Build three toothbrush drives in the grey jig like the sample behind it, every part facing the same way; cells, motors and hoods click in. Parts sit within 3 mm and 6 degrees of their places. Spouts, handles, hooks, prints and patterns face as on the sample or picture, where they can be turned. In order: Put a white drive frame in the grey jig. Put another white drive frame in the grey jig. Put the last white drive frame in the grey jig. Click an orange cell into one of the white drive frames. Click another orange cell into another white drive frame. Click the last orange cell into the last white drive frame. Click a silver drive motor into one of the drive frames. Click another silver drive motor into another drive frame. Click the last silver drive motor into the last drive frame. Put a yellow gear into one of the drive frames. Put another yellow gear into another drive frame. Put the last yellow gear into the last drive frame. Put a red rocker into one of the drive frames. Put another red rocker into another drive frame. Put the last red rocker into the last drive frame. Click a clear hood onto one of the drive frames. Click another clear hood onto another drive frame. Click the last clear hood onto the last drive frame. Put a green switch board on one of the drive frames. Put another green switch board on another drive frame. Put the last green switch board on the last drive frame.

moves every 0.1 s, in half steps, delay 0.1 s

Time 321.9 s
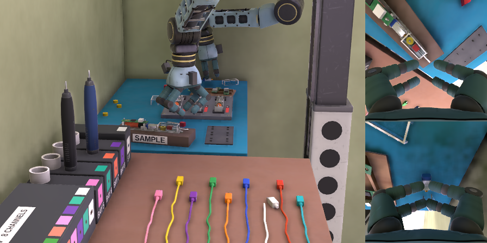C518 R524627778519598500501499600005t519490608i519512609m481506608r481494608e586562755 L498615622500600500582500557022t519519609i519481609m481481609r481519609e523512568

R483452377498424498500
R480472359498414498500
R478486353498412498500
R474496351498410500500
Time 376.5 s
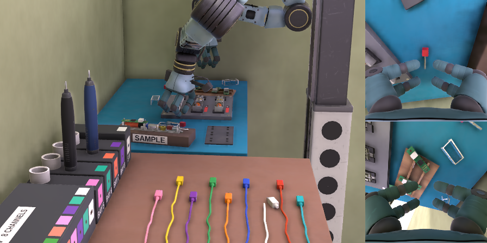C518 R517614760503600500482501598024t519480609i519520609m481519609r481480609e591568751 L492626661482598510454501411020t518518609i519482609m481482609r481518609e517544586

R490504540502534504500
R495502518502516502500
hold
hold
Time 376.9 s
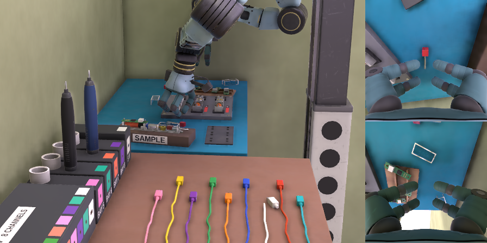C518 R514614769500600499509501600024t519480609i519520609m481519609r481480609e587570749 L492626661482598510454501411020t518518609i519482609m481482609r481518609e517544586

hold
L502510502
L504520502498502502500
L504532502
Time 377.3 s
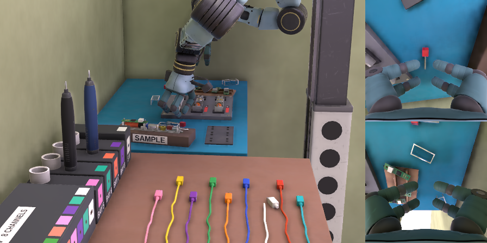C518 R514614770500600500509500600024t519480609i519520609m481519609r481480609e587570749 L492626661482598510454501411020t518518609i519482609m481482609r481518609e517544586

L504540502
L502534500
L502524500
L502512500
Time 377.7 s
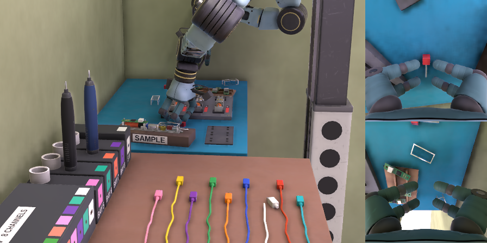C518 R514614770500600500509500600024t519480609i519520609m481519609r481480609e587570749 L492632661481598509454499411020t518518609i519482609m481482609r481518609e517547588

L502508500
hold
hold
hold
Lt500495500i500505500m500505500r500495500
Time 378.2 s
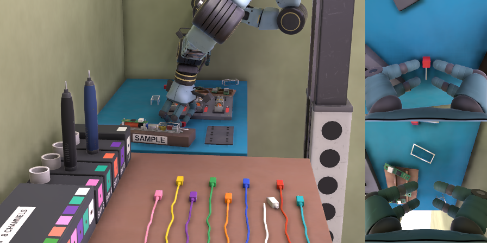C518 R514614770500600500509500600024t519480609i519520609m481519609r481480609e587570749 L493633661481598509454499411020t518518609i519482609m481482609r481518609e518548588

hold
Lt500495500i500505500m500505500r500495500
Lt500495500i500505500m500505500r500495500
Lt500499500i500500501m500505500r500495500
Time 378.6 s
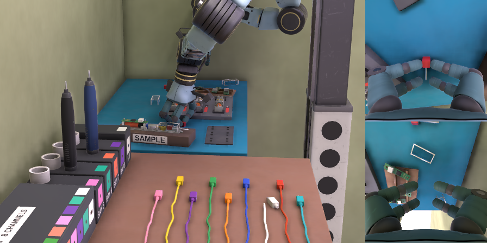C518 R514614769500600500509500600024t519480609i519520609m481519609r481480609e587570749 L493633661481598509454499411010t518513610i519487609m481487609r481513609e518548588

Li500499500m500505500r500495500
Lt500501499m500505500r500495500
Lm500505500r500495500
Lt500498499i500502499m500501499r500499499
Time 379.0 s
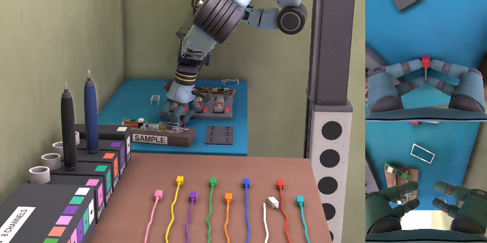C518 R514614769500600500509500600024t519480609i519520609m481519609r481480609e587570749 L492633661481598509454499411011t518513609i519486609m481492609r481507609e518548588

R502502500 Lt500496498i500505497m500502497r500498497
Lt500495497i500507496m500504496r500496496
hold
hold
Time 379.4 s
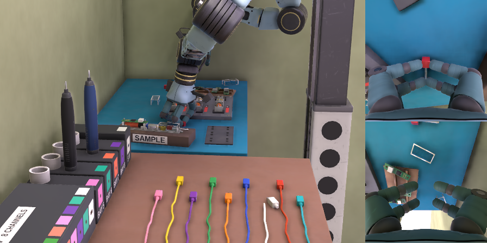C518 R514614770500600500509500600024t519480609i519520609m481519609r481480609e587570749 L493633661481598509454499411008t518511608i519487609m481494608r481506608e518548588

L500490508502504500500
L501474522502512500500e484488503
L502442556502532500500e465484517
L504416592500552500500e446484542
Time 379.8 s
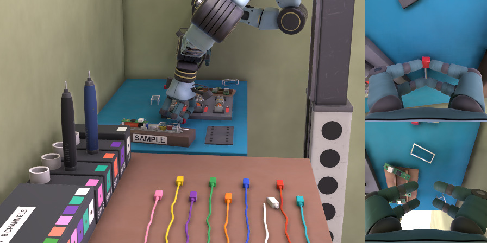C518 R514614769500600500509500600024t519480609i519520609m481519609r481480609e587570749 L493629665482598511447500415008t518511608i519487609m481494608r481506608e515546589

L504412634500574500500e431490577
L507426660500590500500e425492611
L509456676500600500500e430496639
L511486676500602500500e444496654
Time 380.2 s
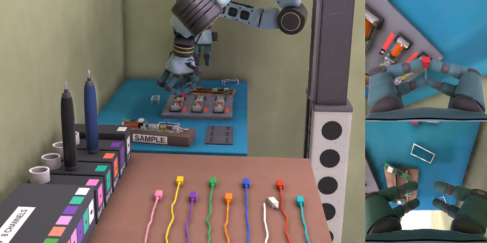C518 R514614769500600500509500600024t519480609i519520609m481519609r481480609e587570749 L493616687488598517417500444008t518511608i519487609m481494608r481506608e506545600

L511510666500596500500e464498656
L510526646502586500500e486498645
L508542608502564500500e503504614
L507552570502542500500
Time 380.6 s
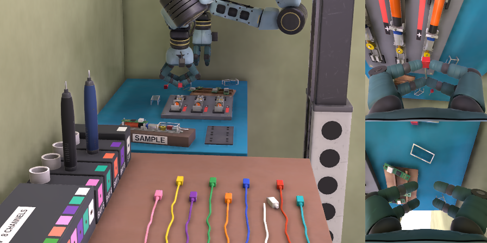C518 R514614770500600500509500600024t519480609i519520609m481519609r481480609e587570749 L495618715500598520400501498008t518511608i519487609m481494608r481506608e498545627

L503548534502520502500
L502534512502508502500
L502520500
L500512498
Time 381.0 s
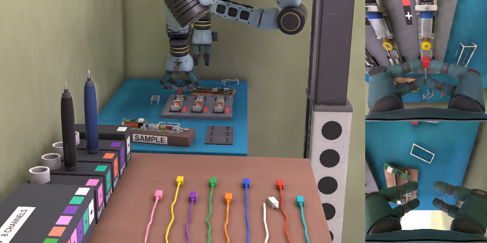C518 R514614770500600500509500600024t519480609i519520609m481519609r481480609e587570749 L496625722503598520401500512008t518511608i519487609m481494608r481506608e501546638

hold
hold
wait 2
L500506496
L500510496
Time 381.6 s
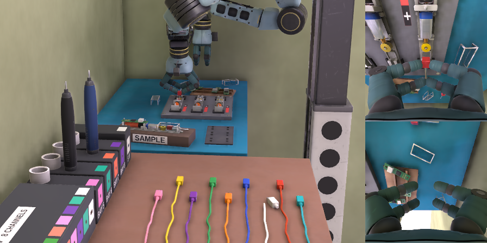C518 R514614770500600500509500600024t519480609i519520609m481519609r481480609e587570749 L496626722502598521401500511008t518511608i519487609m481494608r481506608e501547638

L500514496
L502514498
L502512500
L502510500
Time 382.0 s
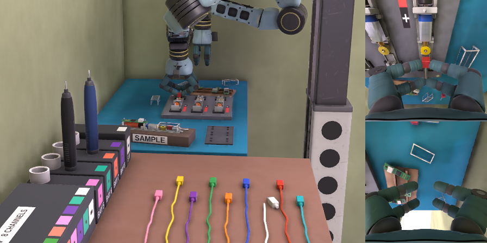C518 R514614770500600500509500600024t519480609i519520609m481519609r481480609e587570749 L495628721502598521401500511008t518511608i519487609m481494608r481506608e502548639

L502510500
L502510500
hold
hold
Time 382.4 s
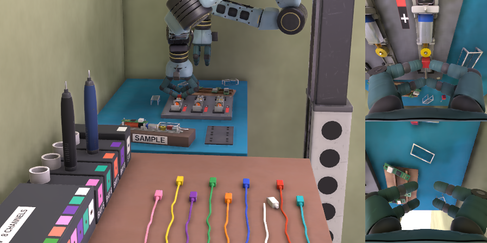C518 R514614770500600500509500600024t519480609i519520609m481519609r481480609e587570749 L496629721502598521401500511008t518511608i519488609m481494608r481506608e502548639

hold
Lt500498500i500503499m500502499r500498499
Lt500499500i500499500m500501500r500501500
Lt500502500i500498500m500498500r500502500
Lt500504500i500496500m500496500r500504500
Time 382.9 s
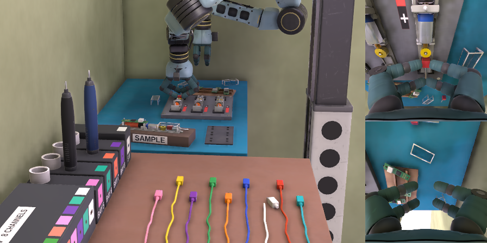C518 R514614770500600500509500600024t519480609i519520609m481519609r481480609e587570749 L495629721502598521401500511009t518512609i519487609m481493608r481506608e502548639

Lt500507499i500494499m500490500r500510500
Lt500506500
Lt500502500i500499500m500493501r500507501
hold
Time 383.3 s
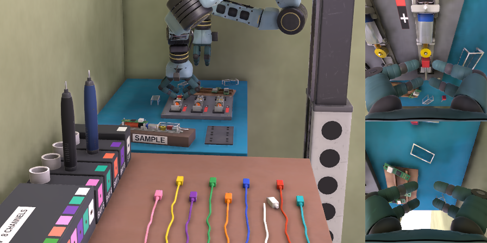C518 R514614770500600500509500600024t519480609i519520609m481519609r481480609e587570749 L496629721502598521401500511022t518519608i519481609m481485608r481516608e502548639

hold
hold
L500494500t500503500i500497500m500496500r500503500
L500484498i500497500
L494466492500496500500r500503500
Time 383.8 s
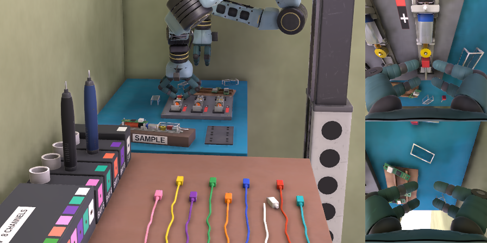C518 R514614770500600500509500600024t519480609i519520609m481519609r481480609e587570749 L495629721502598521401500511023t518519609i519481609m481481609r481519609e502548639

L485454481500488500500m500499500
L464456455500474500500
L441466430500458500500
L418478401498440500500
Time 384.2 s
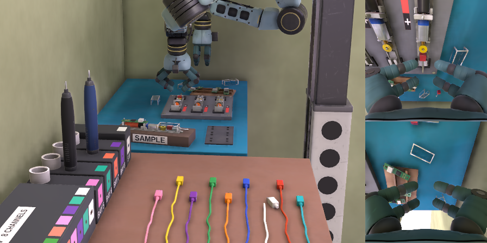C518 R514614770500600500509500600024t519480609i519520609m481519609r481480609e587570749 L493622718501598521400500505026t518521609i519479609m481479609r481521609e499546634

L401484384498428498500
L395490372498422498500
L392494366498422498500
L392498364498420500500
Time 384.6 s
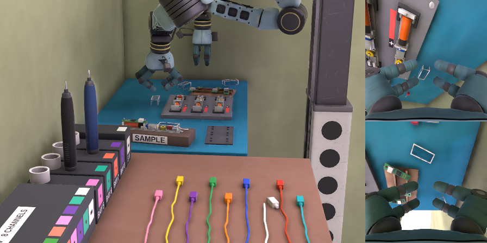C518 R514614770500600500509500600024t519480609i519520609m481519609r481480609e587570749 L474618697493598519409501460026t518521609i519479609m481479609r481521609e499543614

L392500364498420500500e509480432
L394506364498420500500
L396510362498420500500
L398514364498422498500
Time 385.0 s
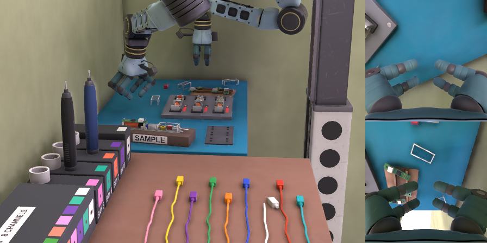C518 R514614770500600500509500600024t519480609i519520609m481519609r481480609e587570749 L455618673486598512438501421026t518521609i519479609m481479609r481521609e501540603

L404516368498424498500
L419518383498434500500
L436518407498446500500
L459520440498466500500
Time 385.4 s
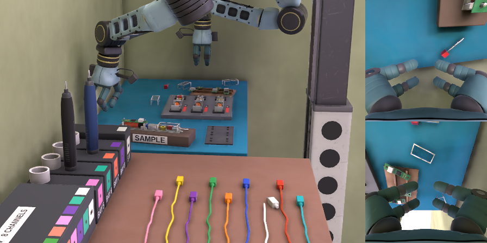C518 R514614769500600500509500600024t519480609i519520609m481519609r481480609e587570749 L440621652484598506474501403026t518521609i519479609m481479609r481521609e501540601

L477520467498480500500
L492520488
L498514496
L502510500500500502500
